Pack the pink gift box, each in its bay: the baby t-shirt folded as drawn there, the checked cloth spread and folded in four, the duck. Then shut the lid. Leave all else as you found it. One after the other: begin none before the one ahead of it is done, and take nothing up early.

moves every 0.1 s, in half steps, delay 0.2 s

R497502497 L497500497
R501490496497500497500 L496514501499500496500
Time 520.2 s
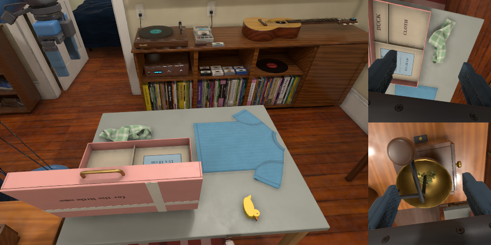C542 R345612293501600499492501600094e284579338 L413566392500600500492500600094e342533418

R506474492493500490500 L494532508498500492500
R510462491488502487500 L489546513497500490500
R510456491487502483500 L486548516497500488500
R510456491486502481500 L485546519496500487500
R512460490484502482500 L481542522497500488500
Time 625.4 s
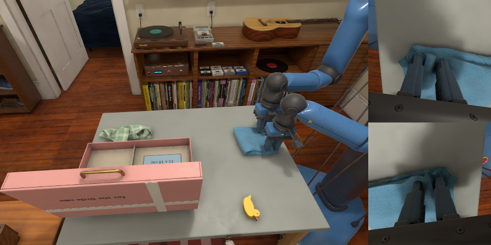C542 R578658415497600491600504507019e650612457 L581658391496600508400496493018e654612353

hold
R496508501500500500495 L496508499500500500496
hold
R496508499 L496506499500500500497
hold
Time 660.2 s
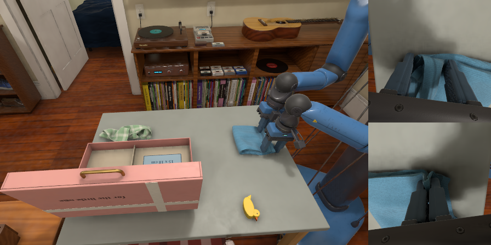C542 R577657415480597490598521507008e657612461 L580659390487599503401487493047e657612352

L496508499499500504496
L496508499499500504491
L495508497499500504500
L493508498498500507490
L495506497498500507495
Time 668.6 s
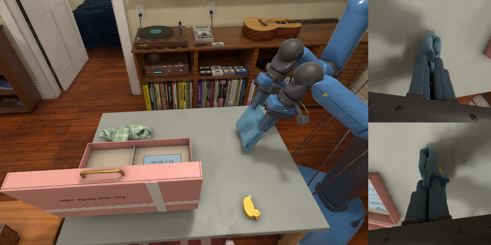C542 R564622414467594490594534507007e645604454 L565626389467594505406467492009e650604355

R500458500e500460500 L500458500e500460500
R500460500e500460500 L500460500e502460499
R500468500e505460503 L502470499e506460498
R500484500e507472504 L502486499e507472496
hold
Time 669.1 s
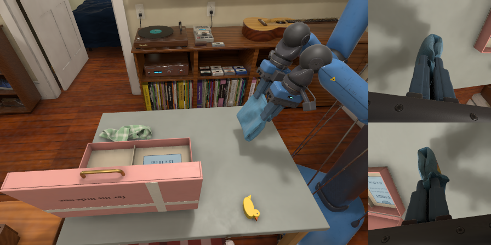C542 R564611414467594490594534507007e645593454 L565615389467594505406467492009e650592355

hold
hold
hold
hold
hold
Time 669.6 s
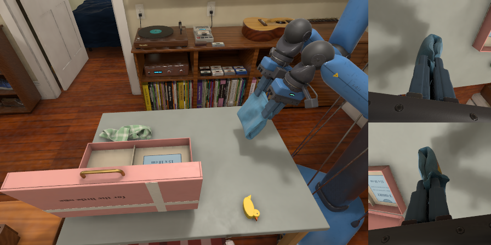C542 R564609414467594490594534507007e646589455 L565613389467594505406467492009e651589355

hold
hold
B500499501
B499495504
B497489508
B494481514
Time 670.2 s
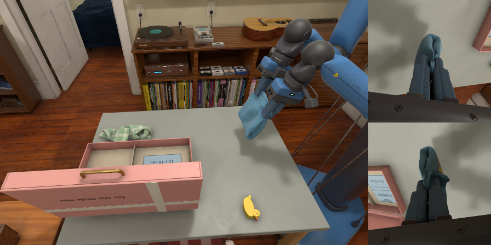C542 R564608414467594490594534507007e646589455 L565612389467594505406467492009e651589355

B492473519
R502498508 B491467524
B490462528
B489458531
B488455533
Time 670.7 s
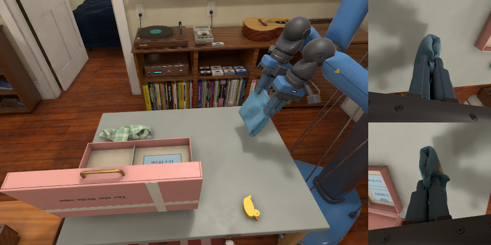C542 R566608419467594488593534513007e645589464 L568612394466594503407467487009e656589365

B487453535
B487451537
B487451537
B488452536
B488454534
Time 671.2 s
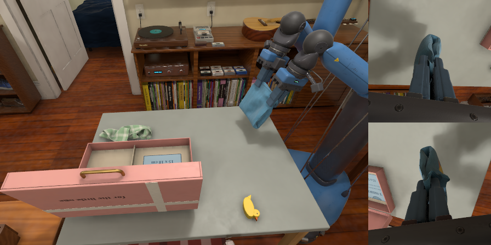C542 R568608430469594484591534525007e641589486 L574612406466594498409467475009e665589389

B489457532
B490462529
B491467524
B492473520
B494479516
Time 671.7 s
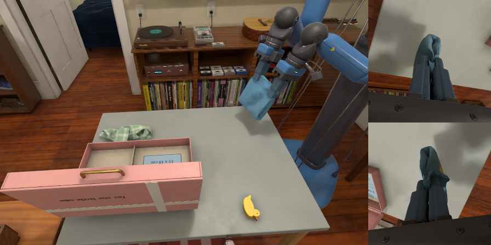C542 R569608442471594480587534536007e634589506 L578612419467594494413467464009e671589413

B496487510
B498494505
B499497504
B500493509
B499485517
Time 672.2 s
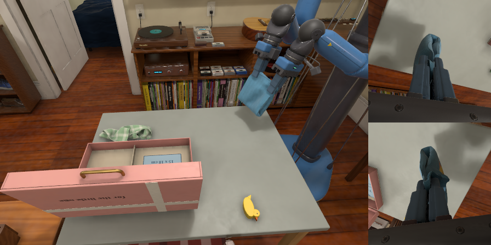C542 R569608447473594479585534540007e631589514 L580612424467594492415467460009e672589423

B498478526
B497471534
B496465541
B496461548
B497457554
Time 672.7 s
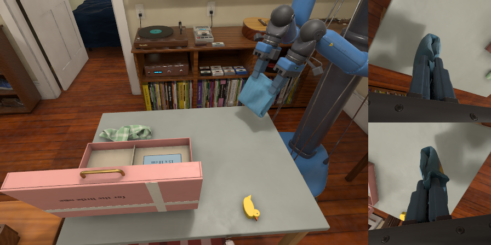C542 R569608446474594477581534547007e625589518 L581612424468594490418467453009e673589431

B497453558
B497450562
B497447565
B497445567
B496445567
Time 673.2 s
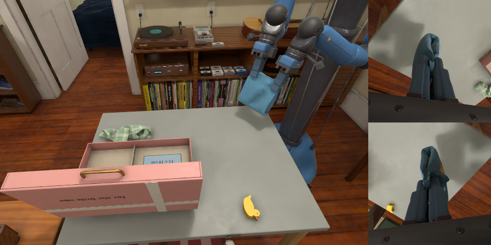C542 R568608447479594472570534563007e608589529 L584612427470594483430467437009e673589453

B496445568
L499500498 B497446567
B497449564
B497452560
B497455556
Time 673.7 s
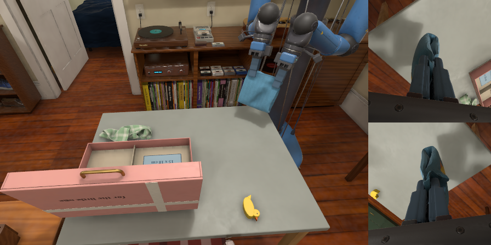C542 R566608447487594468551534579007e584589537 L587612433476594476448467421009e666589480

B497458551
B497464545
B497470538
B497476530
B498481523
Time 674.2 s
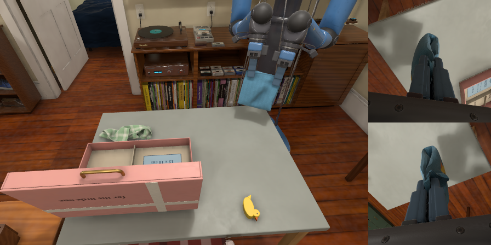C542 R564608447494594466535534587007e564589538 L588612437481594472464467413008e656589500

B499488515
hold
B501497501
B502491502
B504483506
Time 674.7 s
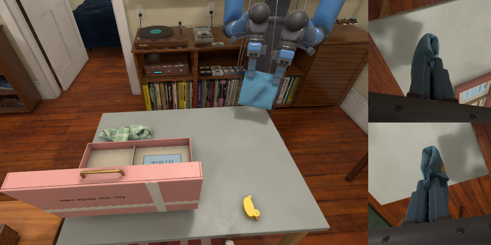C542 R564608447497594465527534590007e556589537 L588612439484594470473467410008e651589506

B507476508
B509469510
B511462512
B513457514
B514453516
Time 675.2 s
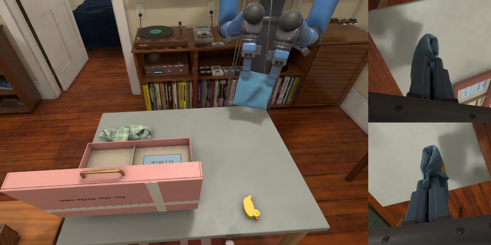C542 R557608445497594465525534591007e546589536 L581612438484594470475467409008e642589507

B515449518
B517444519
B519440520
B519437521
B520434522
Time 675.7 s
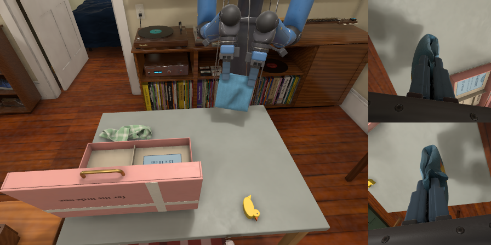C542 R535608441500594465519534592007e519589531 L560612435486594469480467408008e616589508

B521433523
B521432523
B521433523
B520433522
B520435522
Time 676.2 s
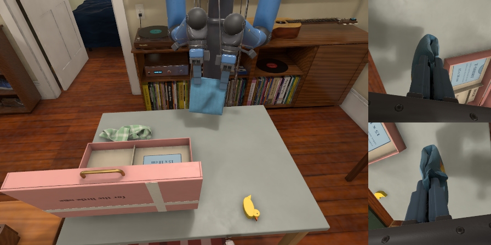C542 R506608433503594465512534593007e483589522 L531612430489594468488467406008e581589507

B519437521
B518440520
B517443519
B516448518
B515453516
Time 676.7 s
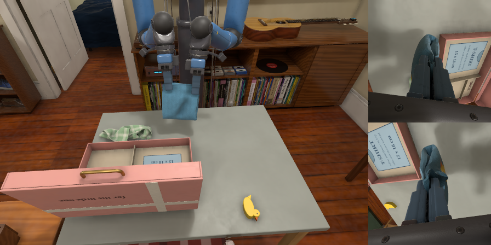C542 R478608424506594466504534594007e448589510 L504612422492594467496467406008e548589503

B513458514
B511463512
B508470510
B506476508
B505483506
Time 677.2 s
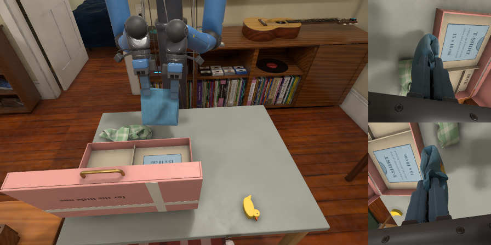C542 R460609415508594466498534594007e424589499 L485612415494594467502467406008e524589499

B503490503
hold
hold
hold
hold
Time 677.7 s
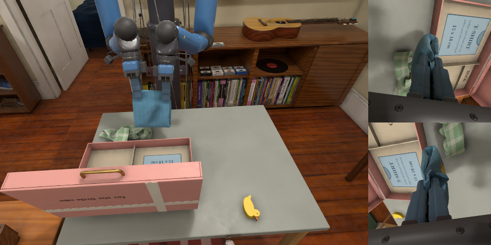C542 R453609412509594466497534594007e417589496 L479612412494594467503467406008e516589497

hold
hold
B501500500
B507501503
B516503506
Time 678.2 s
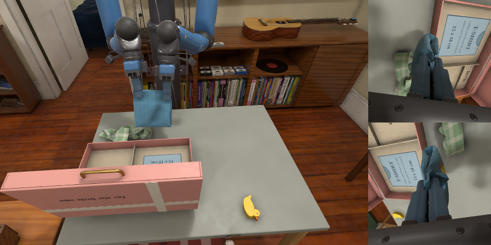C542 R454608412508594466497534594007e417589496 L479612413494594467503467406008e517589497

B523504509
B525505509
B522504508
B513502505
hold
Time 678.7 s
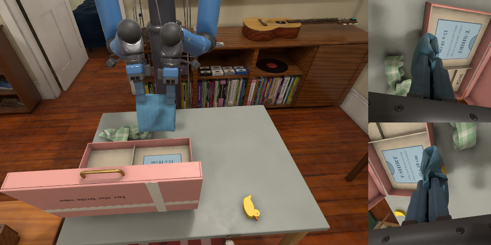C542 R459608404509594466494534594007e420589486 L484612404495594466506467406008e519589490

hold
hold
hold
hold
hold
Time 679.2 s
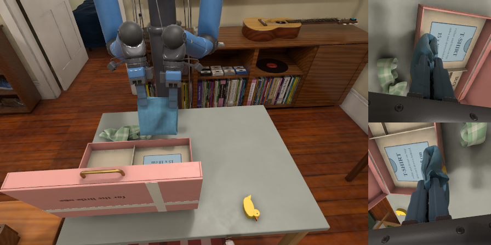C542 R460608401510594466494534594007e421589482 L485612402495594466506466406008e520589487

hold
hold
hold
hold
hold
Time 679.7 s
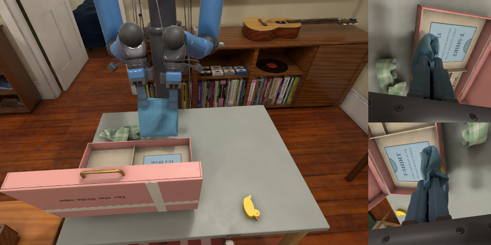C542 R461609400509594467493534594007e421589482 L486613401495594467506467406008e520589487

hold
hold
hold
hold
hold
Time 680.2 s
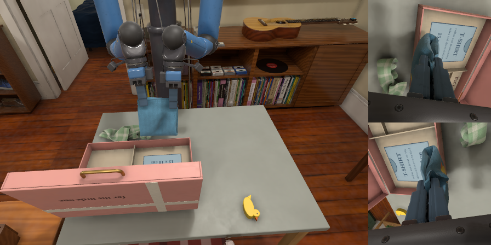C542 R461609400509594467493534594007e421589482 L486612401495594467506467406008e520589487

hold
R502500491502500501500 L500500494502498501500
R501500483506500500500 L502500485506498500500
R502498479508498500500 L502500479508500500500
R504498476508498500500 L502500479508500500500
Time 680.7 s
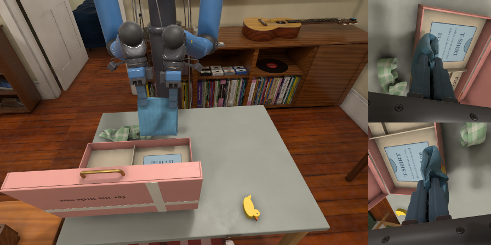C542 R461608400509594467493533594007e421589481 L486612401495594467507467406008e520589486

R504500476509500502500 L502498479509498502500
R502500477509500502500 L502498479509498502500
R502498477509498502500 L502500477508498500500
R503496474508498500500 L504498476508498500500
R503498474508500500500 L504498476509498502500
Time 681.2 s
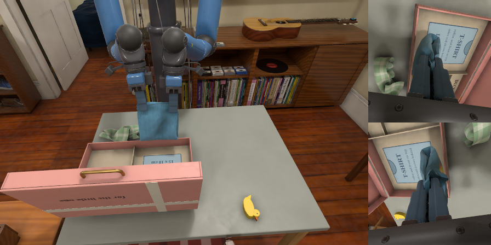C542 R461609393509596475493525596007e425588472 L486612395495597475507475403008e517587478

R502498477509500502500 L502498479509498502500
R503498481509498502500 L501498483506498500500
R502498485506500500500 L502498485506500500500
R500498492 L502498491
hold
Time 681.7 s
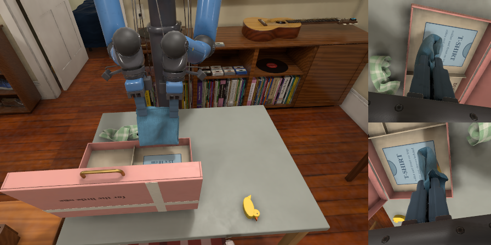C542 R462608387508598484491517598007e429585462 L487612389495598482509482402008e515585469

hold
hold
hold
hold
hold
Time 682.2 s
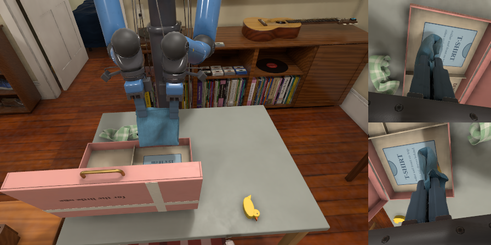C542 R462608385508598485492516598007e429585461 L487612387494598484508484402008e515584467

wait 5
L500500500
hold
hold
hold
hold
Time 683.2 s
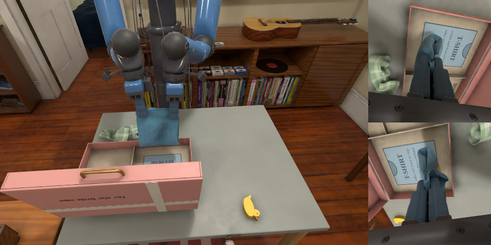C542 R462608385508598484492516598007e429585461 L487612387494598484508484402008e515584467

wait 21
R500504500 L500504500
R500518500e499518498 L500518500e500518500
R500536500e499536498 L501536502e500536500
R500548500e500544500 L501548502e501544502
R500548500e499542502 L500548500e501542502
R500544500e500540500 L500544500e501540502
R500538500e499540498 L500538500e500540500
